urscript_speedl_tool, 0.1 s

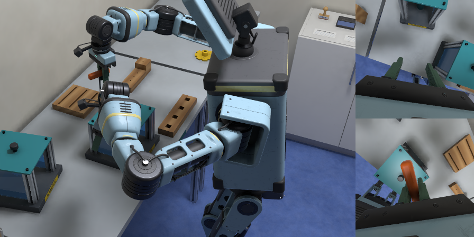R -240 1011 1506, 1 100 1, -62 0 78, 17. L -219 1043 1197, -30 95 7, 24 0 97, 60. Base. Camera 1325, 2 62 78, 100 -3 0

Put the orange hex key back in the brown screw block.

speedl(in_tool([-0.180, 0.094, 0.017, -0.07, 0.02, -0.43]), a=5) # right
rq_move(255) # right
speedl(in_tool([0.000, 0.000, 0.000, 0.00, 0.00, 0.00]), a=5) # left
rq_move(115) # left
set_base([0.000, 0.000, 0.00])
